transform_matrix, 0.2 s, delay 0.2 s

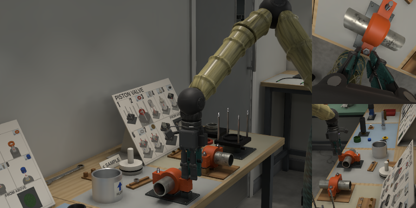R 548 -155 97, 0 0 -100, -12 -99 0, 26. Camera 169 1319 683, 31 -92 -23, -95 -31 -2
matrix: 0.993 -0.120 0.001 0.548 -0.120 -0.993 0.001 -0.155 0.001 -0.001 -1.000 0.097; gripper: 0.026

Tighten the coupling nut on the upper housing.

matrix: 0.741 0.671 0.000 0.552 0.671 -0.741 0.002 -0.168 0.001 -0.001 -1.000 0.096
